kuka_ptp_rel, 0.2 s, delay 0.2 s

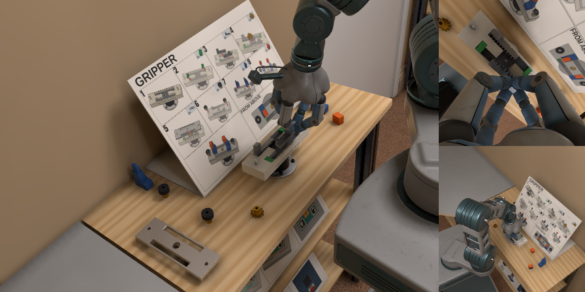R joints 54 -88 -6 146 5 30 111, 397 -7 112, 20 4 -98, 17 -99 0, 8, tips 0 -12 158, 12 0 157, 0 15 158, -12 0 157. Torso joints 586. Base. Camera -123 580 722, 62 -46 -64, -68 -72 -14

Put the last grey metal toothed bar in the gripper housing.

PTP_REL {A1 0.05, A2 0.03, A3 -0.04, A4 0.14, A5 0.19, A6 -0.18, A7 0.36}
GRIP(0.0)
